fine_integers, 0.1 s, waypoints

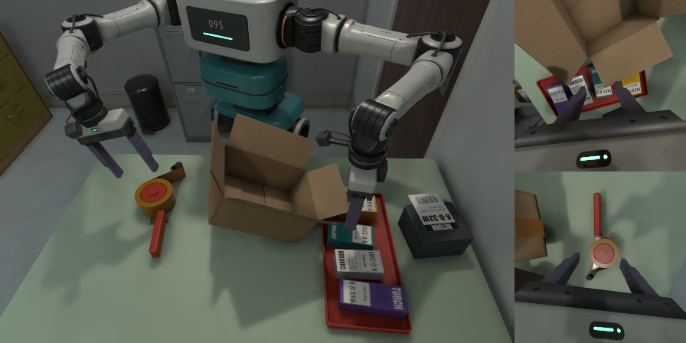R 528 -24 162, -11 22 -97, 42 -87 -24, 98. L 367 502 126, 0 0 -100, -96 -28 0, 69. Base. Camera 856 582 736, -58 -40 -71, -51 86 -6
52842,-2430,16169,-28306,-6471,809,9800,36681,50197,12594,25094,-18885,26,6893,0,0,0

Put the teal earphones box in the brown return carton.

52842,-2430,15769,-28312,-6451,787,9800,36336,51156,12394,25539,-18255,-38,6892,-57,1,-4
